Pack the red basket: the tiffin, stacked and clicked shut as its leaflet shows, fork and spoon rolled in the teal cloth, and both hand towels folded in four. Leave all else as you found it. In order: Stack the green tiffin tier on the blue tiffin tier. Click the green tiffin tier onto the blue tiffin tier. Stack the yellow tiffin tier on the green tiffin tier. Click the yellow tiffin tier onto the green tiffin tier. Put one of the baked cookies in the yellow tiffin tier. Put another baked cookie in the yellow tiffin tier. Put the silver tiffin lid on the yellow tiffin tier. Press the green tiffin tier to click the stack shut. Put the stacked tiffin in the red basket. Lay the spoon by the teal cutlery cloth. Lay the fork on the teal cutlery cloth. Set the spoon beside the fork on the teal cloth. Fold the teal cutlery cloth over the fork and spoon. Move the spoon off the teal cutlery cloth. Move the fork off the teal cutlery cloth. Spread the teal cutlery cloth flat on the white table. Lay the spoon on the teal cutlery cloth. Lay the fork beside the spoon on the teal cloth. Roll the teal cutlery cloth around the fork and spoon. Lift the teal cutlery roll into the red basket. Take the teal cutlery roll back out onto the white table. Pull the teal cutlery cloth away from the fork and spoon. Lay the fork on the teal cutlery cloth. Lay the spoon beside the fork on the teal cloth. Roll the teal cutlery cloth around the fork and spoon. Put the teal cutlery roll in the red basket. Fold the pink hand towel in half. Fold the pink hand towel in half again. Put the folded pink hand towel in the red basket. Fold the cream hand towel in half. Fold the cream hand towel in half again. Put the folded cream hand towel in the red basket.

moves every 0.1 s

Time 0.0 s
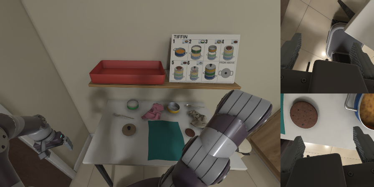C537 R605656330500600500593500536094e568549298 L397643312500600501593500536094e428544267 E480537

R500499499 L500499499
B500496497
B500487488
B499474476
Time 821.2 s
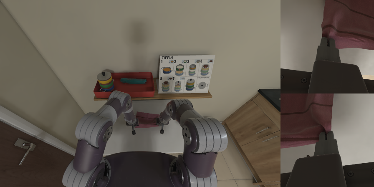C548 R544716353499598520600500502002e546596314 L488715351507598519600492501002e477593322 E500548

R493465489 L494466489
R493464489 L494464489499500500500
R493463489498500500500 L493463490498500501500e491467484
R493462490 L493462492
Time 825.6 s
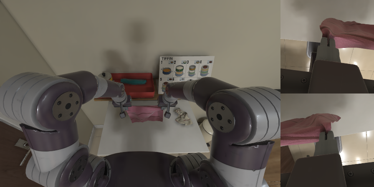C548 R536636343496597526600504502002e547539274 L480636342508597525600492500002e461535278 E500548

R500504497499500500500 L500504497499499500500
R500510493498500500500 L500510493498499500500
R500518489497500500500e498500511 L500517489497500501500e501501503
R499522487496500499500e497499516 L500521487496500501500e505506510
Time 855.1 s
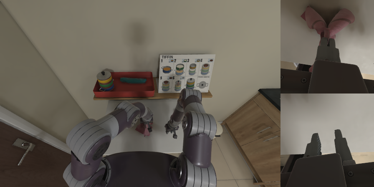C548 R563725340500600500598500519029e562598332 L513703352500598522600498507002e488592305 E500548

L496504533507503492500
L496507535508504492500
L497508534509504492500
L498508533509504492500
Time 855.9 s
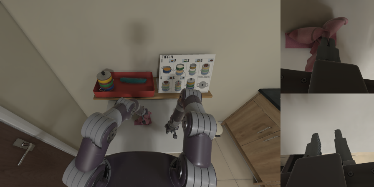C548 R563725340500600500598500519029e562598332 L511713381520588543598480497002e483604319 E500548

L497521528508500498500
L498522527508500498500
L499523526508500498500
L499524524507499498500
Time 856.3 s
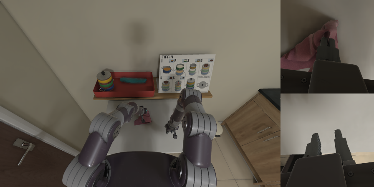C548 R563725340500600500598500519029e562598332 L510721392521584550597478495002e481619323 E500548

L499525523505500499500
L500526522504500499500
L500526521504500499500
L499522516504500499500
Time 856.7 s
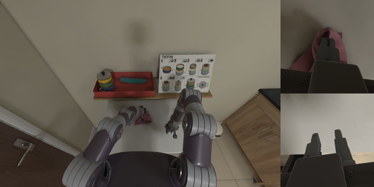C548 R563725340500600500598500519029e562598331 L510734402522580556597478494002e480636325 E500548

L499515511e492544486
L499508505
L500502499
hold
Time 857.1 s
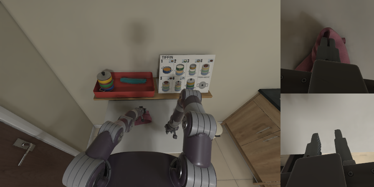C548 R563726340500600500598500519029e563599332 L510738405522579557597477494002e478648321 E500548

hold
hold
hold
L500498498
hold
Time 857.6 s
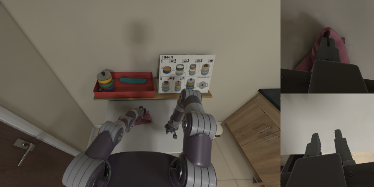C548 R563726340500600500598500519029e562599332 L510738405522579557597477494002e478648321 E500548

L500499498
L500499498
hold
hold
R493501504501500501500e496502513
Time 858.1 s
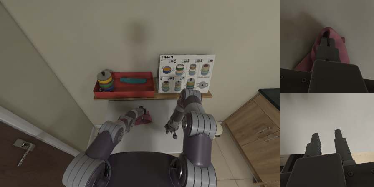C548 R563726340500600500598500519029e562599332 L510738405522579557597477494002e478648321 E500548

R484503510503499502497e491504517
R474506516504499503500
R468508520505499504500
R466509523506499504500 L500498499
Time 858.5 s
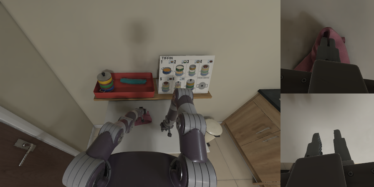C548 R553730347495600506598503520026e556603337 L510739404522579557597477494002e478650320 E500548

R466510525506498505496
R468510526506498505500
R470510527506498505500
R471511529507499505500
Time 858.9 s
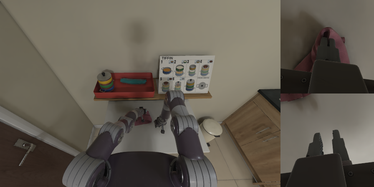C548 R540735359489598514597508524022e548609339 L510739404522579557597477494002e478650321 E500548

R472512529507499505500
R474513530508499505500
R476513531508499505500
R480511527507499504500
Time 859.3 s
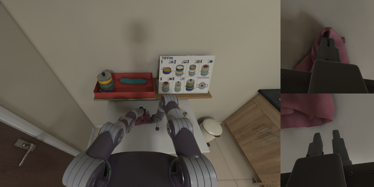C548 R529741372482596523596512526022e542618339 L511739404522579557597477494002e478650320 E500548

R487508519505500503500
R493504510503500502500
R498500503502500501500
hold
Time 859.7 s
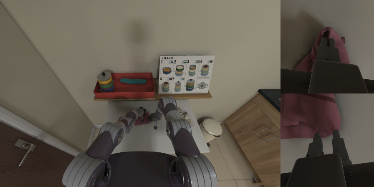C548 R526743376480594526596513526022e541622338 L511739404522579557597477494002e478650320 E500548

hold
R501501499501501499494
R502504500502501497485
R502507501503501496500
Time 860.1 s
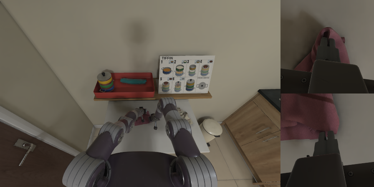C548 R527744376481594528596511526004e540623338 L511739404522579557597477494002e478650320 E500548

R503508502504502495495
R503509501503502496500
R502508502502501497500
R500506502
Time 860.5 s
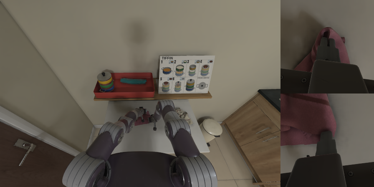C548 R528748377487594532597505524000e539627337 L511739404522579557597477494002e478650320 E500548

R500504502
R500502500
hold
hold
R499499499
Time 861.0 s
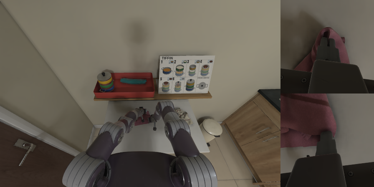C548 R528749378487594532597505524000e539629337 L511739404522579557597477494002e478650320 E500548

R499500499
hold
R500500499
R500501499
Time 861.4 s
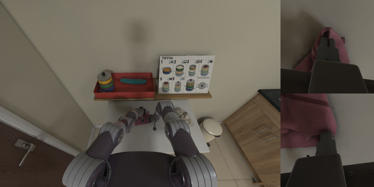C548 R528750378487594532597505524000e539630337 L511739404522579557597477494002e478650320 E500548

R499501499
R499500499
hold
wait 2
R499500500
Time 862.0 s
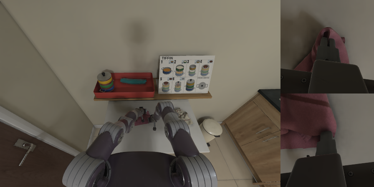C548 R528750378487594532597505524000e539630336 L511739404522579557597477494002e478650320 E500548

hold
R499500499
R499501499
hold
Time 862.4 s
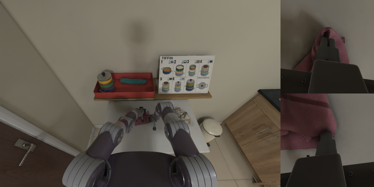C548 R527750379487594532597505524000e538631337 L511739405522579557597477494002e478650321 E500548

hold
hold
hold
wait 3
L496496502502499500500
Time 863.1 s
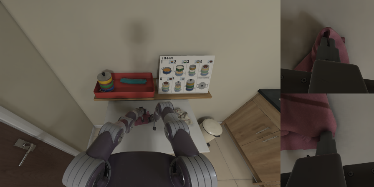C548 R527750379487594532597505524000e538631337 L510739405522579557597477494002e478650321 E500548

L492494505503499500500
L487493508504499500500
L482494509505499500500
L480495510505499501500
